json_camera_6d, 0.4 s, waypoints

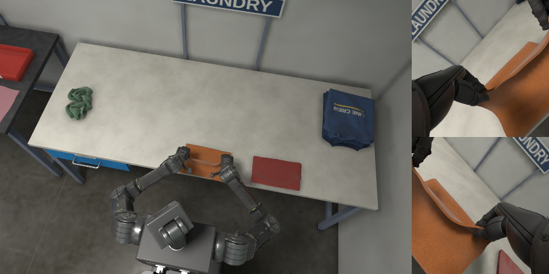R 93 138 1683, -2 28 96, 1 -96 28, 0, tips 12 33 105, 18 42 106, 2 40 106, -11 39 103, -23 40 92. L -102 103 1696, 4 29 96, -35 90 -26, 0, tips 14 -29 106, 18 -42 105, 6 -42 106, -10 -38 103, -23 -40 92. Base. Camera 2467, 2 -45 -89
{"right": {"position": [0.093, 0.138, 1.683], "rotation": [-1.000, -0.019, -0.014, 0.014, -0.959, 0.282], "gripper": 0.000, "thumb": [0.012, 0.033, 0.105], "index": [0.018, 0.042, 0.106], "middle": [0.002, 0.040, 0.106], "ring": [-0.011, 0.039, 0.103], "little": [-0.023, 0.040, 0.092]}, "left": {"position": [-0.102, 0.103, 1.696], "rotation": [0.937, 0.321, -0.138, -0.347, 0.902, -0.258], "gripper": 0.000, "thumb": [0.014, -0.029, 0.106], "index": [0.018, -0.042, 0.105], "middle": [0.006, -0.042, 0.106], "ring": [-0.010, -0.038, 0.103], "little": [-0.023, -0.040, 0.092]}, "base": [0.000, 0.000, 0.000]}

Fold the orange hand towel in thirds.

{"right": {"position": [0.099, 0.117, 1.720], "rotation": [-1.000, -0.020, -0.017, 0.010, -0.874, 0.486], "gripper": 0.000, "thumb": [0.016, 0.067, 0.087], "index": [0.015, 0.024, 0.096], "middle": [0.004, 0.032, 0.101], "ring": [-0.011, 0.039, 0.103], "little": [-0.023, 0.039, 0.092]}, "left": {"position": [-0.094, 0.081, 1.735], "rotation": [0.937, 0.322, -0.138, -0.349, 0.815, -0.462], "gripper": 0.000, "thumb": [0.017, -0.062, 0.089], "index": [0.015, -0.024, 0.097], "middle": [0.004, -0.033, 0.100], "ring": [-0.010, -0.038, 0.103], "little": [-0.023, -0.040, 0.092]}, "base": [0.000, 0.000, 0.000]}
